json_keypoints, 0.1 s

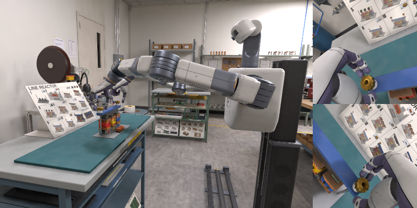R 745 -123 1027, -1 -2 -100, 93 36 -2, 39, tips 15 20 124, 24 73 125, 7 73 125, -10 40 64, -22 39 59. L 749 91 1029, 0 0 -100, -96 -28 0, 38, tips 15 -20 124, 23 -73 125, 6 -73 125, -10 -41 65, -21 -39 58. Base. Camera 277 977 1223, 20 -96 -18, -98 -21 2
{"right": {"points": [746.6, -120.7, 1147.0, 717.6, -133.3, 1027.6, 772.1, -112.1, 1026.4], "thumb": [15.3, 19.8, 124.0], "index": [23.9, 73.5, 125.3], "middle": [6.5, 73.1, 124.9], "ring": [-9.9, 40.1, 63.5], "little": [-21.7, 39.2, 58.8]}, "left": {"points": [749.6, 91.7, 1148.5, 721.6, 83.0, 1028.6, 777.1, 99.2, 1028.5], "thumb": [15.1, -20.1, 124.2], "index": [23.3, -73.1, 125.1], "middle": [6.4, -72.9, 124.8], "ring": [-9.7, -40.6, 64.7], "little": [-21.4, -39.4, 57.6]}, "base": [0.0, 0.0, 0.000]}

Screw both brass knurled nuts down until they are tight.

{"right": {"points": [746.0, -120.3, 1147.0, 724.7, -142.2, 1027.3, 766.6, -101.4, 1026.7], "thumb": [15.1, 19.2, 124.0], "index": [23.8, 73.3, 125.3], "middle": [6.5, 73.0, 124.9], "ring": [-9.9, 40.1, 65.5], "little": [-21.5, 38.7, 58.8]}, "left": {"points": [748.6, 91.1, 1148.3, 726.2, 72.3, 1028.4, 771.0, 108.9, 1028.2], "thumb": [15.3, -19.5, 124.2], "index": [23.3, -72.9, 125.1], "ring": [-9.8, -40.6, 66.1], "little": [-21.6, -39.4, 58.5]}, "base": [-0.1, -0.1, 0.000]}
